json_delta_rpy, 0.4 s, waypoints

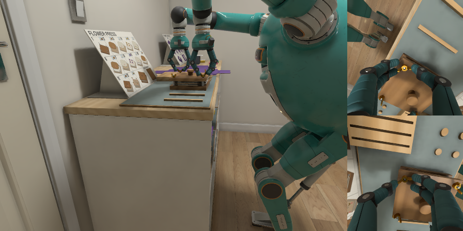R 509 -91 886, 0 -1 -100, -98 -20 0, 26, tips 0 -23 145, 12 22 147, -12 18 146. L 384 40 888, -3 0 -100, 88 47 -3, 26, tips 0 22 146, 12 -20 146, -12 -23 147. Base. Camera 295 923 1016, 23 -91 -34, -97 -23 -4

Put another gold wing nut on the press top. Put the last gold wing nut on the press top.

{"right": {"position": {"x": 0.0, "y": 0.0, "z": 0.2}, "grip": 0.19, "thumb": {"thumb_x": 0.0, "thumb_y": 1.0, "thumb_z": 0.0}, "index": {"index_x": 0.0, "index_y": -1.0, "index_z": 0.0}, "middle": {"middle_x": 0.0, "middle_y": 0.1, "middle_z": -0.3}}, "left": {"position": {"x": 0.0, "y": 0.1, "z": 0.0}, "grip": 0.20, "thumb": {"thumb_x": 0.0, "thumb_y": 0.8, "thumb_z": 0.0}, "index": {"index_x": 0.0, "index_y": 0.1, "index_z": 0.1}, "middle": {"middle_x": 0.0, "middle_y": 0.8, "middle_z": 0.1}}, "base": {"forward": -0.1, "left": -0.1, "turn_left": 0.0}}
